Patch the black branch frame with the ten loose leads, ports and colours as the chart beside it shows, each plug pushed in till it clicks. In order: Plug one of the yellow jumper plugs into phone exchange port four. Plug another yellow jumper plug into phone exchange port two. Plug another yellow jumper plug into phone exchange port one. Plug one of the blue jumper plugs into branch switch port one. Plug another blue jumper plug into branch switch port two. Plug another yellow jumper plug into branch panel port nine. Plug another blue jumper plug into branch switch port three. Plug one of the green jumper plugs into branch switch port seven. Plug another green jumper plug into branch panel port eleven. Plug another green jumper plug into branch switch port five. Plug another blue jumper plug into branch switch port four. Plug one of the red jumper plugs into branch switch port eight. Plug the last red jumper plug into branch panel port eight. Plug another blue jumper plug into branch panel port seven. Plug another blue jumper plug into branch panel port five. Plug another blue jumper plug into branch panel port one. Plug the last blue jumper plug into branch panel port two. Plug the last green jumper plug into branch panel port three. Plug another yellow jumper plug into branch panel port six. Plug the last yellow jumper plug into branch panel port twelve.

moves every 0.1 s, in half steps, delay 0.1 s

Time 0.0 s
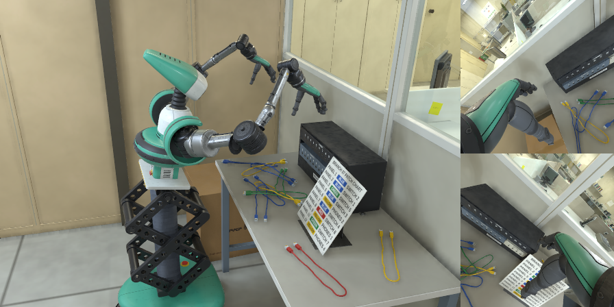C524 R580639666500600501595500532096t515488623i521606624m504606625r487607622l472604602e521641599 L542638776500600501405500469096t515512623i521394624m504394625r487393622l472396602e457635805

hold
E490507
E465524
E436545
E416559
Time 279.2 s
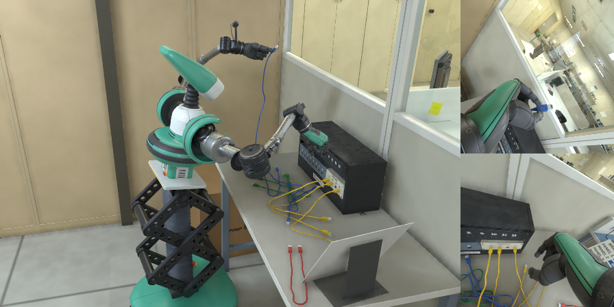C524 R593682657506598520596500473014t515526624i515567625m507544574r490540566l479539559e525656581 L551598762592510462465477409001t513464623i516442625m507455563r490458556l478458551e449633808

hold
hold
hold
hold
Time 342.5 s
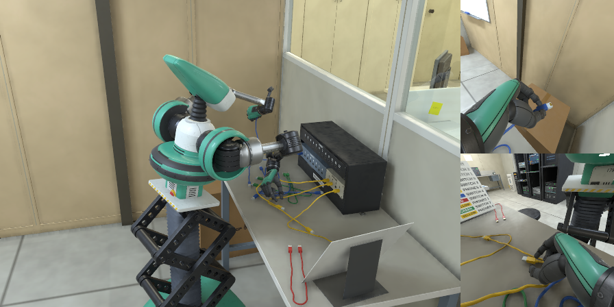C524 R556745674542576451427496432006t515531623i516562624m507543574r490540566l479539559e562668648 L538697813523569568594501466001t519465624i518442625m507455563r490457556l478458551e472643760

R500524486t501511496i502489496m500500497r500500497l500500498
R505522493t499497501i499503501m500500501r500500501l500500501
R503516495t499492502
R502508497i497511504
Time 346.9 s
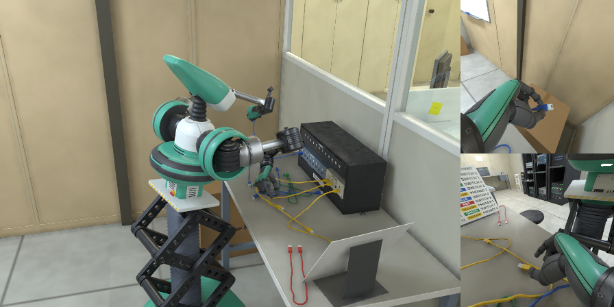C524 R551740674545576454431496427014t515527624i515567625m506543574r490540566l478539559e562664648 L538697813523569568594501466001t517465624i521442625m507455563r490457556l478458551e472643760

Lt505477491i501522491
hold
hold
Lt502478491i500523489
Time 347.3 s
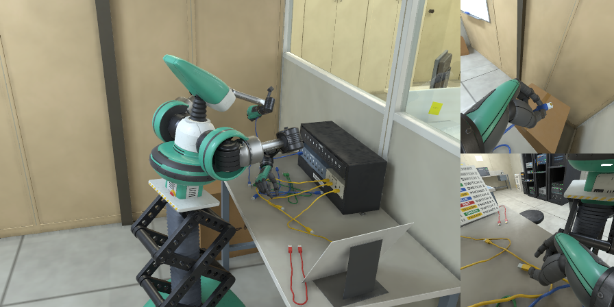C524 R551740674545576454431496427014t515527624i515567625m506543574r490540566l478539559e562664648 L538697813523569568594501466001t520465624i520442626m507455563r490457556l478458551e472643760

hold
hold
Lt501478491i504521491
hold
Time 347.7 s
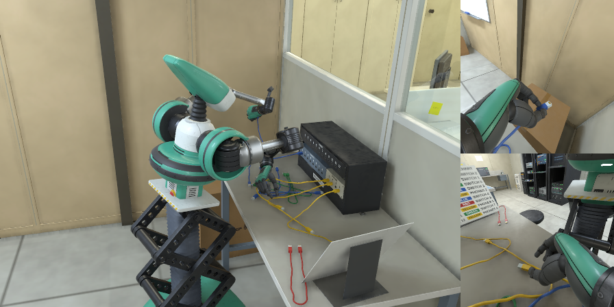C524 R551740674545576454431496427014t515527624i515567625m506543574r490540566l478539559e562664648 L538697813523569568594501466001t522465624i516442625m507455563r490457556l478458551e472643760

Lt499478491
hold
Lt498478491i502522489
hold
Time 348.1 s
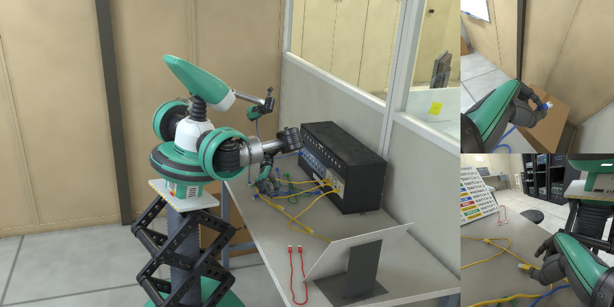C524 R551740674545576454431496427014t515527624i515567625m506543574r490540566l478539559e562664648 L538697813523569568594501466001t521465624i519442626m507455563r490457556l478458551e472643760

hold
Li504521491
hold
hold
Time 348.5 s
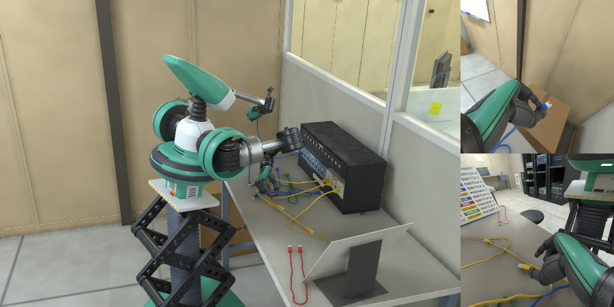C524 R551740674545576454431496427014t515527624i515567625m506543574r490540566l478539559e562664648 L538697813523569568594501466001t520464624i516442625m507455563r490457556l478458551e472643760

Lt498478491i503522490
hold
hold
Lt503479492i497524489
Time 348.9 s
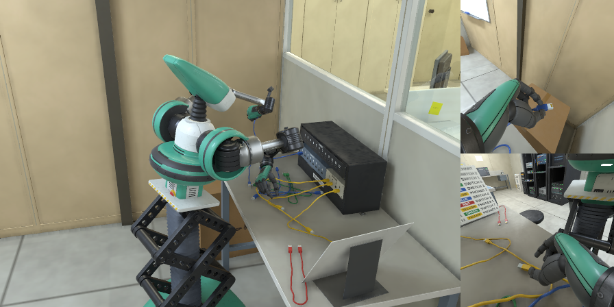C524 R551740674545576454431496427014t515527624i515567625m506543574r490540566l478539559e562664648 L538697813523569568594501466000t516464624i523442625m507455563r490457556l478458551e472643760

Lt508479492i496523489
hold
Lt510478491i502522490
Lt505477490i504521491
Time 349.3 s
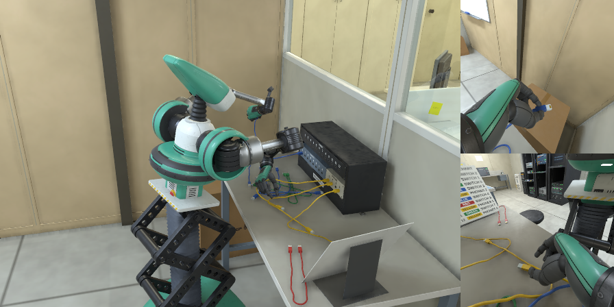C524 R551740674545576454431496427014t515527624i515567625m506543574r490540566l478539559e562664648 L538697813523569568594501466002t516465624i516442625m507455563r490457556l478458551e472643760

hold
Lt500477491
hold
Lt499478491i504522490
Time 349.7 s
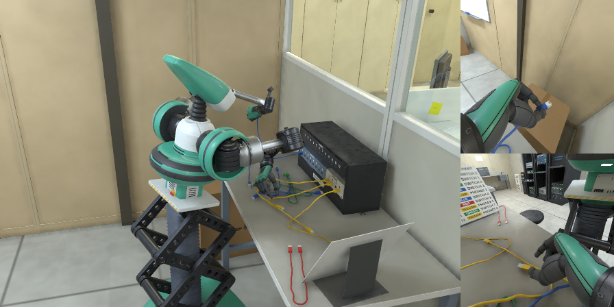C524 R551740674545576454431496427014t515527624i515567625m506543574r490540566l478539559e562664648 L538697813523569568594501466001t520464624i516442625m507455563r490457556l478458551e472643760

hold
hold
hold
hold
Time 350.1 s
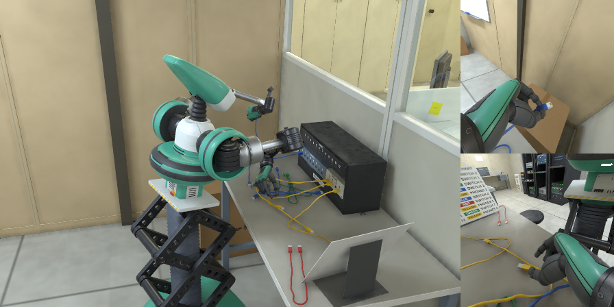C524 R551740674545576454431496427014t515527624i515567625m506543574r490540566l478539559e562664648 L538697813523569568594501466001t518464624i518442625m507455563r490457556l478458551e472643760

hold
hold
R506508492502498501500t500501500
R513520485503494502500t501507499i501494499m500500499r500500499
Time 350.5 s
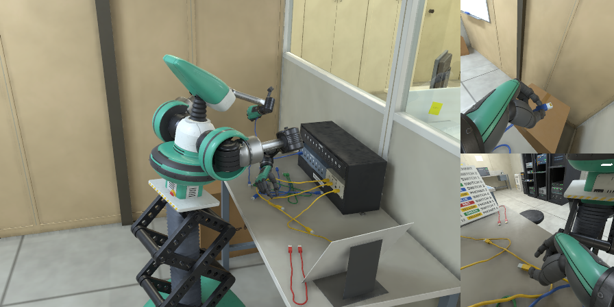C524 R551740674545576454431496427014t515527624i515567625m506543574r490540566l478539559e562664648 L538697813523569568594501466001t517464624i518442625m507455563r490457556l478458551e472643760

R520534478502492504500t500502500i500498500m499500500r500500501
R523538477502494504500t500505499i500495499m500500499r500500499
R517532483t501512497i501488497m500500497r500500497l501500498
R508522491502498501500t500501500i500498500m501500500r499500500l501500500
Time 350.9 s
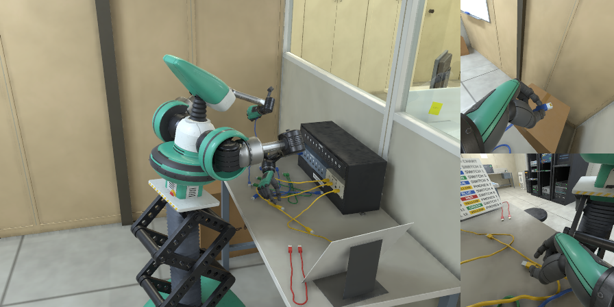C524 R555746670545578457435496424008t515530624i516564625m506543574r490540566l478539559e564666646 L538697813523569568594501466001t517464624i518442625m507455563r490457556l478458551e472643760

Rt500505499i500495499m500500499r500500499l500500499
Rt499492502i499508502m500500502r500500502l500500502
R500500500
hold
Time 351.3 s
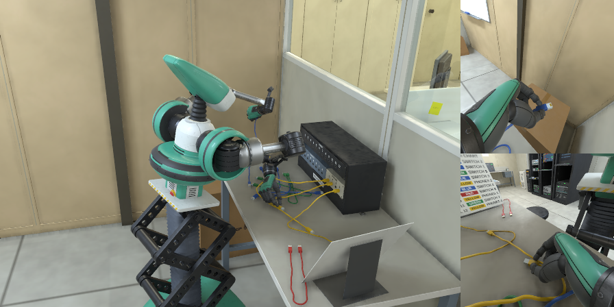C524 R556749669545578458435496424000t516536623i516558624m506543573r490540565l478539558e564668645 L538697813523569568594501466001t517464624i518442625m507455563r490457556l478458551e472643760

hold
hold
hold
R498500499
R498502499
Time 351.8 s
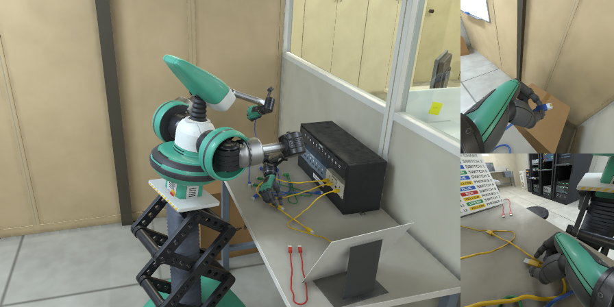C524 R556749669545578458435496424009t515530624i516564625m506543574r490540566l479539560e564668645 L538697813523569568594501466001t517464624i518442625m507455563r490457556l478458551e472643760

R500504500
R500506500
R500504500
R500504500 Lt504479491i502523489
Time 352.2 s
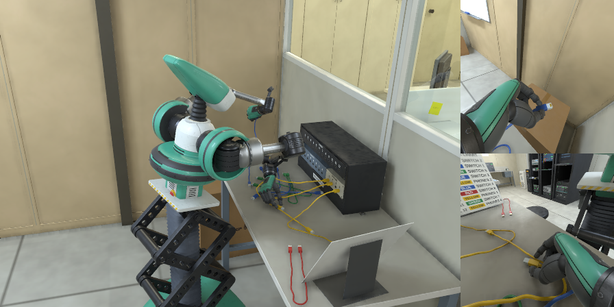C524 R556750669545578457435496424009t515530624i516564625m506543574r490540566l479539560e564668645 L538697813523569568594501466001t517464624i518442625m507455563r490457556l478458551e472643760

R500504500
R500504500
Lt502477491i504521490
hold
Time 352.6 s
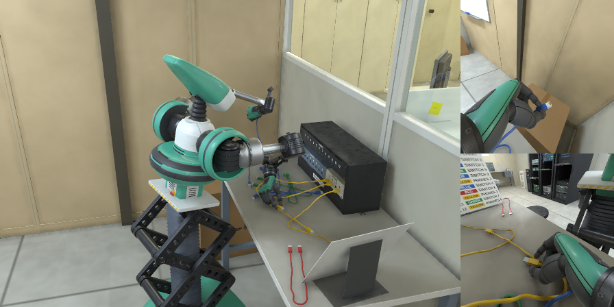C524 R556751669545578458435496424009t515530624i516564625m506543574r490540566l479539560e564669645 L538697813523569568594501466001t519465624i516443625m507455563r490457556l478458551e472643760

hold
Rt500502500i500498500 Lt500478491i503522490
Rt500505500i500496500
Ri500495500
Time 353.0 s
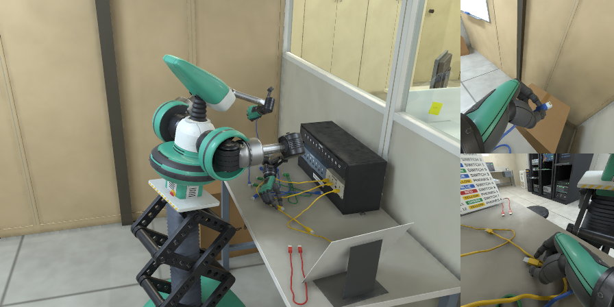C524 R556751669545578458435496424008t515530624i516563625m506543574r490540566l479539560e564669645 L538697813523569568594501466001t518465624i516442625m507455563r490457556l478458551e472643760

Rt500504500i500495500
Rt500499500i501494500
Ri501494500
Rt500508498i501491497r500500499l500500499
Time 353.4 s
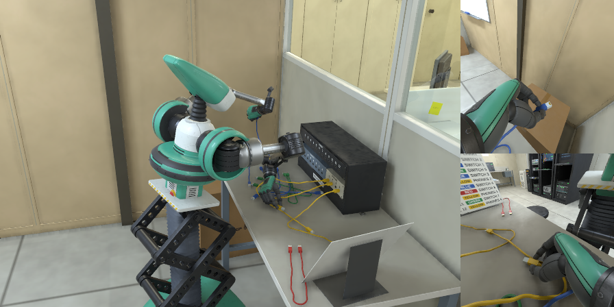C524 R556751669545578458435496424004t515532625i516559626m506543574r490540566l479539560e564669645 L538697813523569568594501466001t518465624i516442625m507455563r490457556l478458551e472643760

Rt501519494i503483493m500500497r500500497l500500497
Rt503528490i505476488l501500497 Lt499478491
Rm500500497r500500497
R498502499m500500497r500500497l501501498
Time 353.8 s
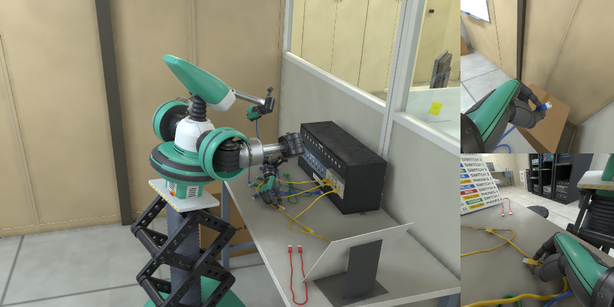C524 R556751669545578458435496424001t515534624i516556625m506544571r490540563l479539557e564669645 L538697813523569568594501466001t517465624i516442625m507455563r490457556l478458551e472643760

Rm500500497l501500498
Rm500500497r500500497l500500498
Rt502526490m500500497r500500497l500500498
hold
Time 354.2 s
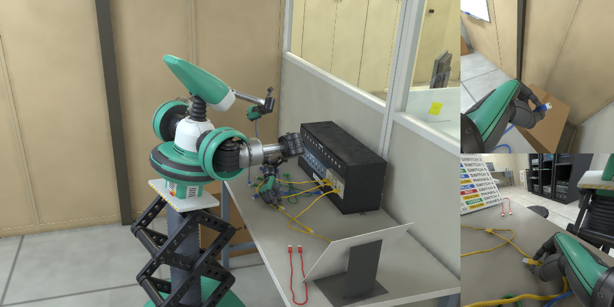C524 R556751669545578458435496424002t515533625i516556625m507544568r490540560l479540555e564669645 L538697813523569568594501466001t516465624i516442625m507455563r490457556l478458551e472643760

Rm500500497r500501497l500501498
hold
R501500498m500500497l500501498
R504492498
R505480496m500501498r500501499l500501499
R511464495
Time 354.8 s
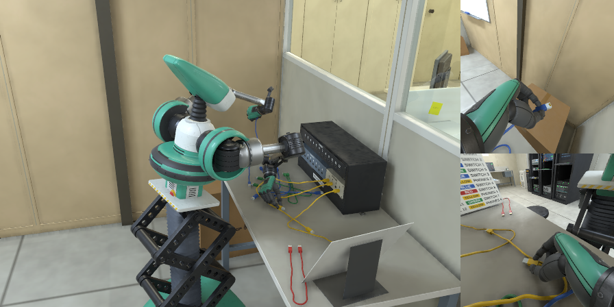C524 R556750669545578458435496424002t515534625i516556625m507544564r490541557l478541552e564669645 L538697813523569568594501466001t516465624i516442625m507455563r490457556l478458551e472643760

R515452493
R513454492r499502499e508466488
R509466494
R505482496
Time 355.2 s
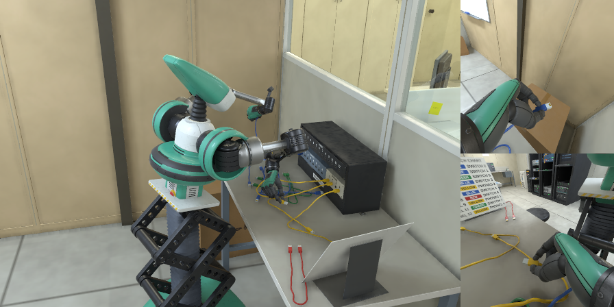C524 R559742668545579458436496424002t514534625i516556625m507545563r490542556l478542551e566663642 L538697813523569568594501466001t516465624i516442625m507455563r490457556l478458551e472643760

hold
hold
R500500500
hold
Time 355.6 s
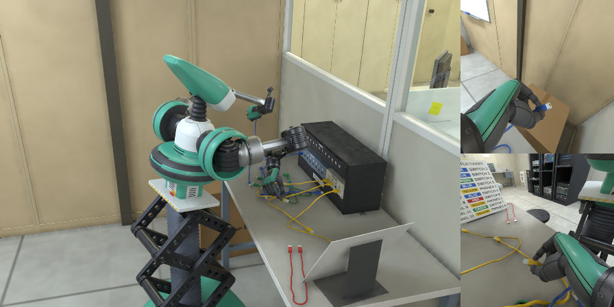C524 R559740668545579458435496424002t513534624i516556625m507545563r490543556l478542551e567661641 L538697813523569568594502466001t516465624i516442625m507455563r490457556l478458551e472643760

hold
hold
hold
hold
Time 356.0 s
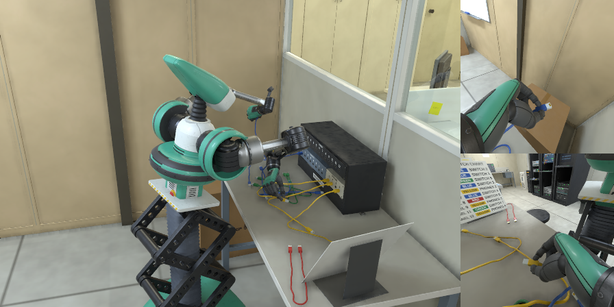C524 R559740668545578458435496424002t513534624i516556625m507545563r490543556l478542551e566661641 L538697813523569568594501466001t516465624i516442625m507455563r490457556l478458551e472643760

hold
hold
hold
hold
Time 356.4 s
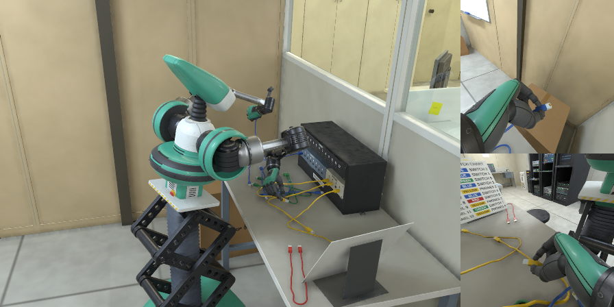C524 R559740668545578458435496424002t513534624i516556625m507545563r490543556l478542551e566661641 L538697813523569568594501466001t516465624i516442625m507455563r490457556l478458551e472643760

hold
hold
Rt506526490
R501496498501500498500
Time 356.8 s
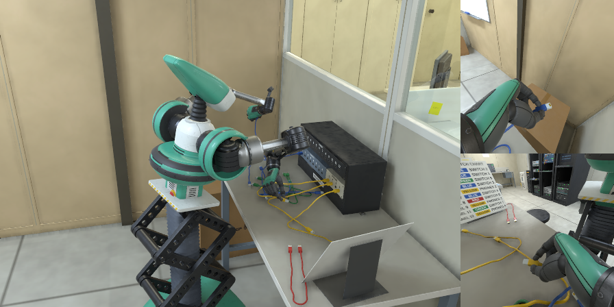C524 R559740668545578458435496424002t513534624i516556625m507545563r490543556l478542551e566661641 L538697813523569568594501466001t516465624i516442625m507455563r490457556l478458551e472643760

R503486492
R506470485502498497500
R509450472505498493500
R515432461506496492500
